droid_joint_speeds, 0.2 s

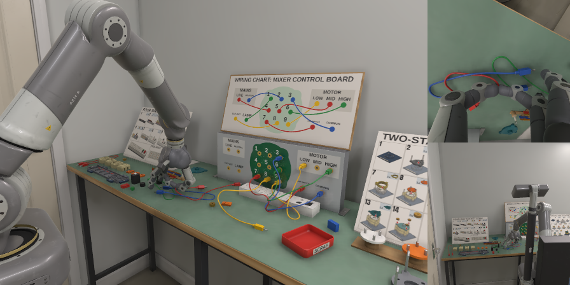R joints 15 30 35 108 -24 44 -99, 592 178 26, 11 19 -97, -38 91 14, 0, tips 0 -11 158, 30 94 176, 0 8 160, -30 94 176. Torso joints 669. Base. Camera 47 -651 416, 65 73 -22, 75 -66 -1

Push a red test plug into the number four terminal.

[0.16, 0.00, 0.20, 0.08, 0.00, 0.08, -0.48, 1.00, 0.000, 0.000, 0.000, 0.000, 0.000, 0.000, 0.000, 0.000, 0.000, 0.000, 0.000, 0.000, 0.000, 0.000, 0.000, 0.00]
